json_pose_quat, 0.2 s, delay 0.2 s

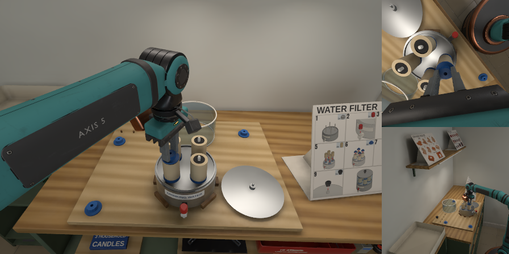R 448 -363 195, 0 0 -100, -71 71 0, 27. Camera 65 -326 573, 77 -19 -61, -23 -97 1
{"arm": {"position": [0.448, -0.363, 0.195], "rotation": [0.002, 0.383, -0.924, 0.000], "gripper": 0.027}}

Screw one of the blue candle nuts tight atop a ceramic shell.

{"arm": {"position": [0.449, -0.362, 0.190], "rotation": [0.002, -0.156, -0.988, -0.001], "gripper": 0.017}}
